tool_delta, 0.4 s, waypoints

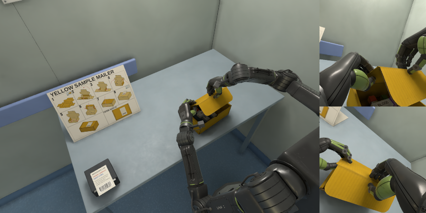R 243 710 682, 1 100 -6, -49 6 87, 17, tips 15 38 120, 21 67 124, 4 72 124, -12 76 122, -27 78 109. L 152 752 664, 60 35 71, 53 49 -69, 0, tips 9 -42 122, 18 -55 123, 4 -59 123, -12 -62 123, -28 -59 110. Base. Camera 1687, -4 75 66, 100 5 0

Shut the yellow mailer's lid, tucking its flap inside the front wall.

R501500510507500499539t501467505i501508502m500504502r500500500l500500500 L504501500492503505499t500502500i500499500m500499500r501499500l500499500 B500500500
